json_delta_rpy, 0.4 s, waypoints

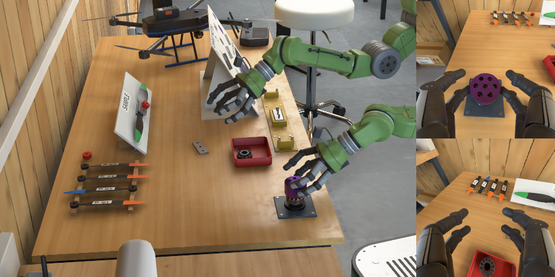R 660 -157 179, 83 9 -55, 11 -99 0, 60, tips 18 -38 147, 18 38 147, -18 38 147, -18 -38 147. L 544 114 85, 79 -17 -59, -21 -98 0, 71, tips 19 44 147, 18 -44 147, -18 -34 150, -18 34 149. Base. Camera 1106 1453 994, -22 -85 -48, -96 27 -4

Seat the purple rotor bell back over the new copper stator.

{"right": {"position": {"x": -0.2, "y": 0.7, "z": -0.3}, "grip": 0.47, "thumb": {"thumb_x": 0.0, "thumb_y": 0.1, "thumb_z": -0.2}, "index": {"index_x": 0.0, "index_y": 0.5, "index_z": 0.4}, "middle": {"middle_x": 0.0, "middle_y": 0.1, "middle_z": -0.1}, "ring": {"ring_x": 0.0, "ring_y": -0.1, "ring_z": -0.1}}, "left": {"position": {"x": 1.5, "y": -0.7, "z": -2.6}, "thumb": {"thumb_x": 0.0, "thumb_y": 0.1, "thumb_z": 0.0}, "index": {"index_x": 0.0, "index_y": -0.9, "index_z": -0.1}, "middle": {"middle_x": 0.0, "middle_y": 11.6, "middle_z": -1.6}, "ring": {"ring_x": 0.0, "ring_y": -11.5, "ring_z": -1.7}}, "base": {"forward": 0.1, "left": -0.2, "turn_left": 0.0}}
